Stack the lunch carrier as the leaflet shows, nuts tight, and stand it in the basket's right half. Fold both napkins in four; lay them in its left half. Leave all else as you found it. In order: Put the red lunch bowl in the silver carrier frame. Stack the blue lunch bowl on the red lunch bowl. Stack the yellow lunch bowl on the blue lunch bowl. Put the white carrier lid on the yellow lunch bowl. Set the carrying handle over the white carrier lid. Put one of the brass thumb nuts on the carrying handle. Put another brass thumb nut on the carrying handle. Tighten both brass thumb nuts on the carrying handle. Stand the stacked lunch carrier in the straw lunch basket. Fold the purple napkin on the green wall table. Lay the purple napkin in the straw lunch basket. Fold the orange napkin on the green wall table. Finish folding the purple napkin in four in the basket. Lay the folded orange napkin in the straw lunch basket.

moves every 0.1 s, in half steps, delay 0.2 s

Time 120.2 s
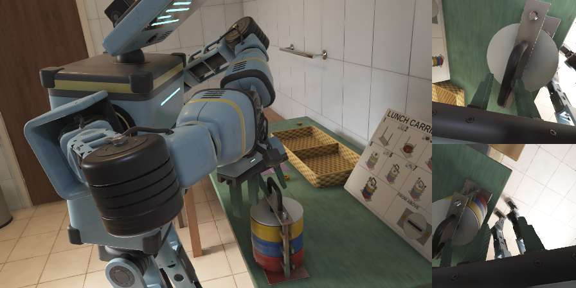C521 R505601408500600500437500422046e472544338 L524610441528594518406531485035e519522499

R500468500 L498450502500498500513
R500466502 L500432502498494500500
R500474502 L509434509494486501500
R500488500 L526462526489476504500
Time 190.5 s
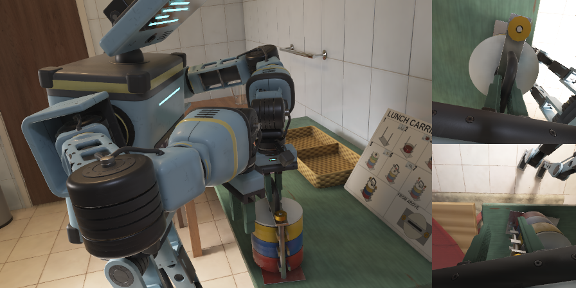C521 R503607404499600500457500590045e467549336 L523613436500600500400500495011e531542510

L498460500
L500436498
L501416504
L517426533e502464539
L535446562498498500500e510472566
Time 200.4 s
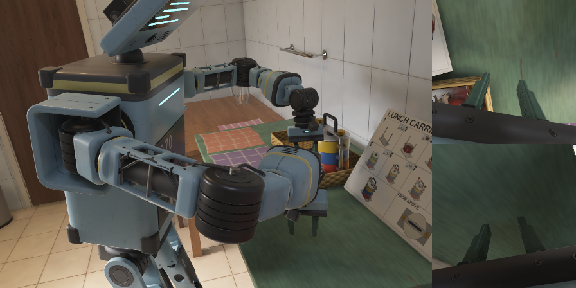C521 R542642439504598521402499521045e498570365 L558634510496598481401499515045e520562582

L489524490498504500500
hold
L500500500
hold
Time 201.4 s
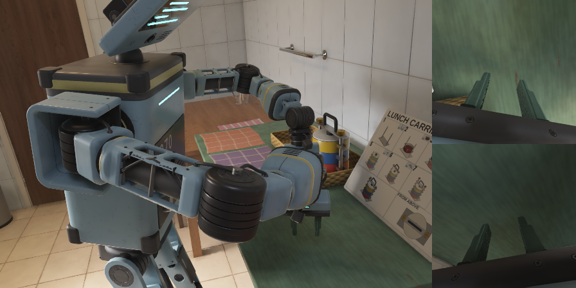C521 R543642440505597522402500519045e498570365 L555643506496598479402500519045e521565581

hold
B500501501
B498504503
L500500500 B497509506
B495513508
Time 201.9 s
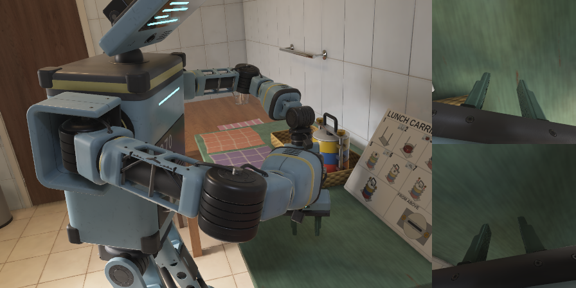C521 R543643441504597522402500518045e499570366 L555643507496598479402500519045e520565582

B494517511
B493520514
B491523516
B490526518
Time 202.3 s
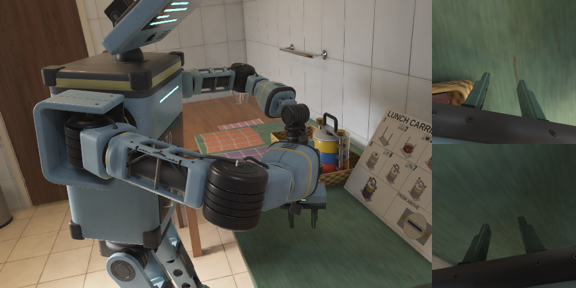C521 R542642452504597522401500515045e501570376 L553643519497598479401500515045e515565592

B489529519
B488532521
B487534523
B487535524
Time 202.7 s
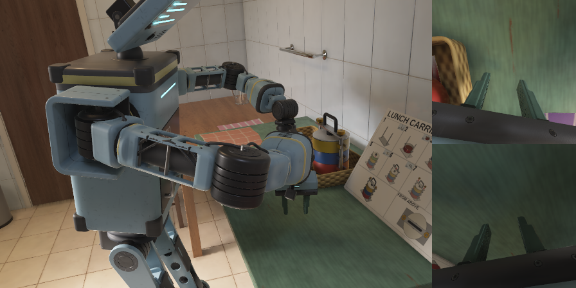C521 R541642471502597522400500509045e504570393 L547643538498598478400500510045e505565609

B487536525
B486537525
B486538525
B486538525
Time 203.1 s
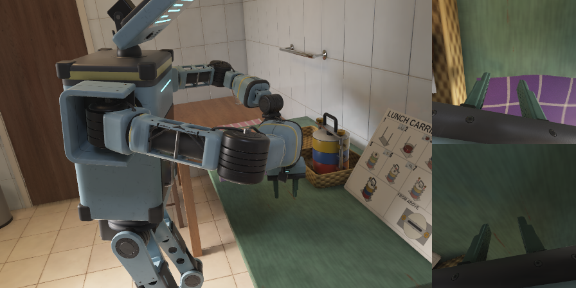C521 R537642495501597522400500502045e506570415 L539643563500598478400500502045e492565631

B486537525
B486535524
B487534524
B488532522
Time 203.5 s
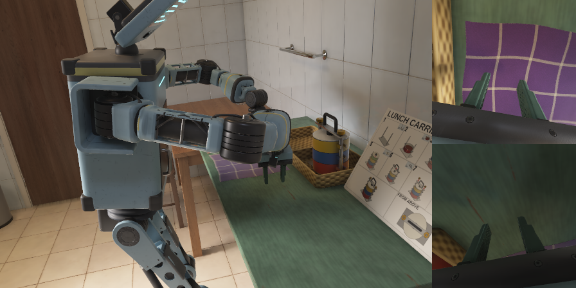C521 R532642520499598522400500494045e507570437 L528643588502598478400500494045e476565651

B488530520
B489528519
B491525517
B492522515
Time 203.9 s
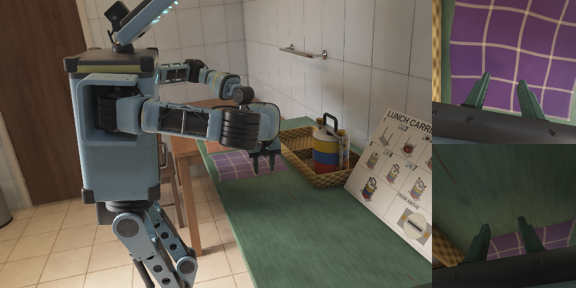C521 R525642540498598522401500488045e507570456 L517643607503598478401500488045e461565667

B493519512
B495515510
B496510507
B498506505
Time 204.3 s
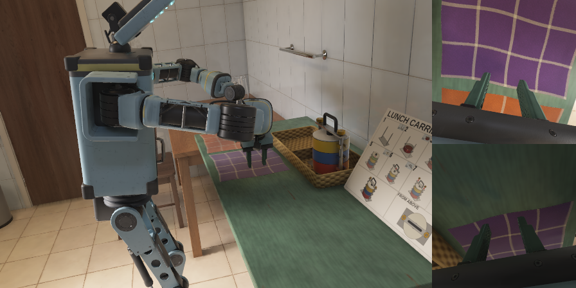C521 R521642552497598522401500484045e506570467 L510643619504598478401500484045e452565677

B499503502
hold
hold
hold
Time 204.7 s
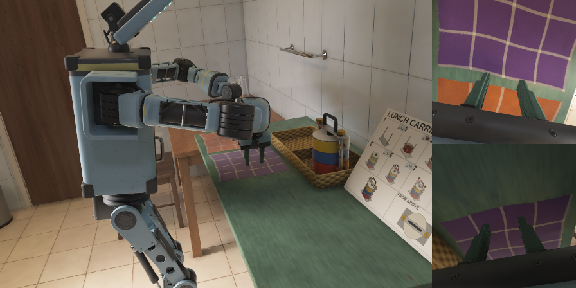C521 R520642555497597522401500483045e505570469 L509643621504598478401500483045e450565679

hold
R499516508 L497516495
R499532518500498500500 L494532489500498500500
R499544522 L492542485
R499544522500498500500 L494542487498498500500
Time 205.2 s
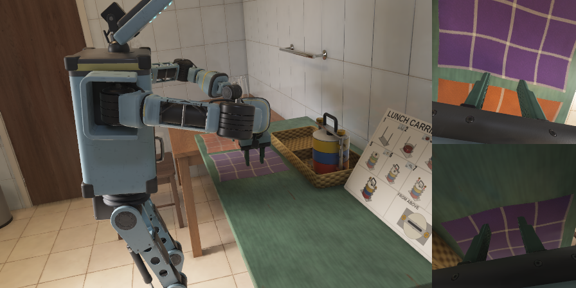C521 R520645556497597522401500483045e505572472 L508645621504598479401500483045e451566678

R498540514 L497536493
R499532504 L498528498
R500518500 L500516498
hold
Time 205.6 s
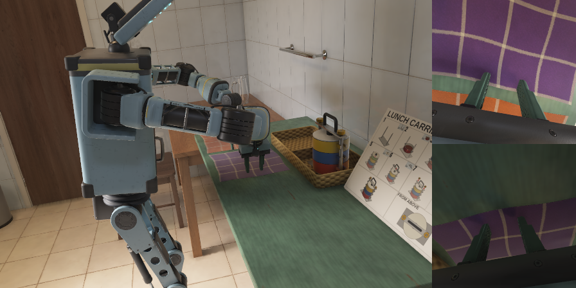C521 R520654560496597522402500481045e505577476 L507654618504597478402500482045e452571677

L500500500
R500500500
hold
hold
hold
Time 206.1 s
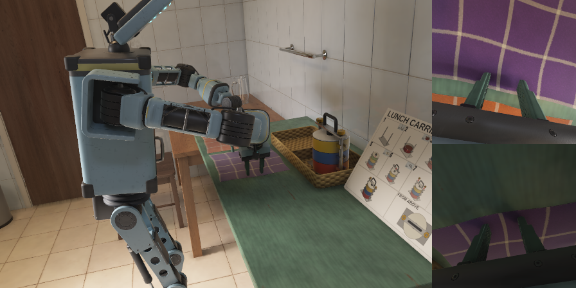C521 R520655560496597522402500481045e505578476 L507655618504597478402500482045e452571676

R500500498
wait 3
R500502500 L500502500
R500504502 L500504498
R500506502 L500506498
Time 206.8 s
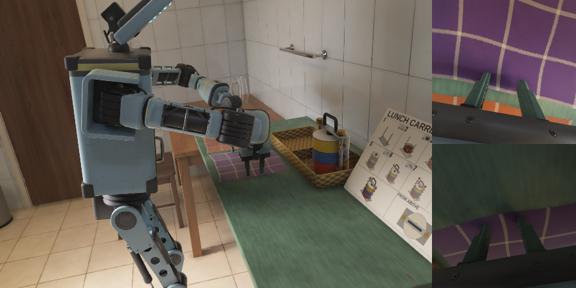C521 R520655559496597522402500482045e505578476 L507655618504597478402500482045e452571676

R500508502 L500506498
L500506500
R500506500 L500506500
L500508500
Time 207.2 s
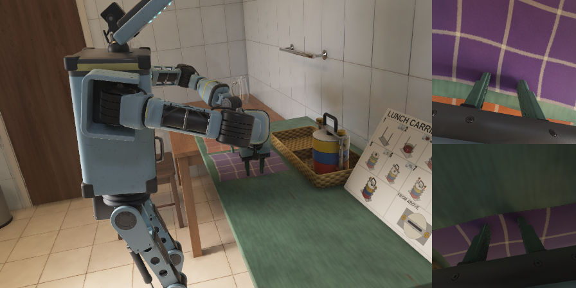C521 R520656560496597522402500481045e505578476 L507656618504597478402500482045e452572676

hold
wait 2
L500506500500500502500
hold
L500504500
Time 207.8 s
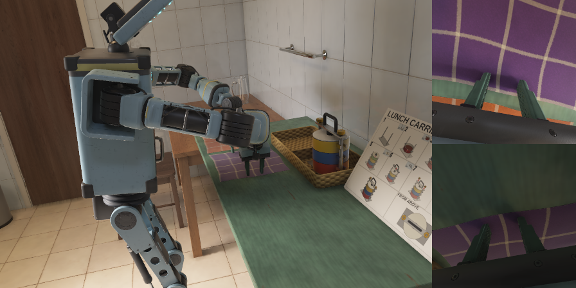C521 R520656560496597522402500481045e505578476 L507656618503597478402499482045e452572676

hold
hold
L500506500
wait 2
R500506500500500500490 L500506500500500500490
R500506500498500500490 L500506500502500502490
R500506500498500500490 L500506500500500502490
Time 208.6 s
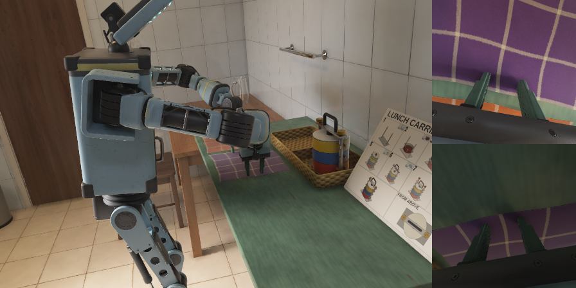C521 R520656560496597522402500481045e505578476 L507656618503597478402499482045e452572676

R500506498500500500490 L500506502498498500490
R500506498500500500490 L500506502500498500490
R500506498500500500490 L500506502502500500490
R500506500500500502490 L500506502502500500490
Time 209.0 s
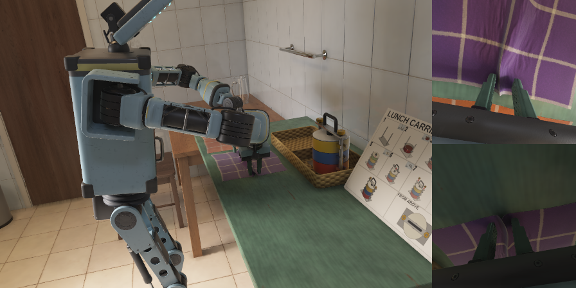C521 R520656560497598522402501481020e505578476 L507656618502597477402498481024e453572676

R502506500500500502492 L500506500500500500492
R502506498500500500495 L500504502500500500493
L498504502500500502495
R500504498 L498502502
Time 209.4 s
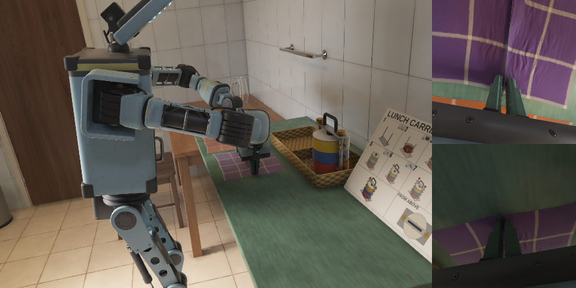C521 R520656560496598522402500481002e505578476 L507656618503598478402499482005e453572676

R500502498 L500500502
R501498496 L500498502
R501496496498500500500 L500496502
L500496502
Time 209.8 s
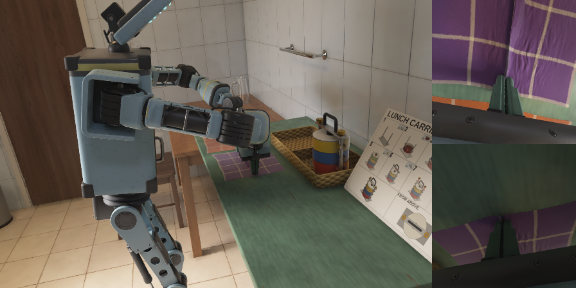C521 R520655560496597522402500481002e505578476 L507656618502598478402498482002e453572676

L500498502502500500500
hold
hold
R497480495500500502500 L496482499500498500500
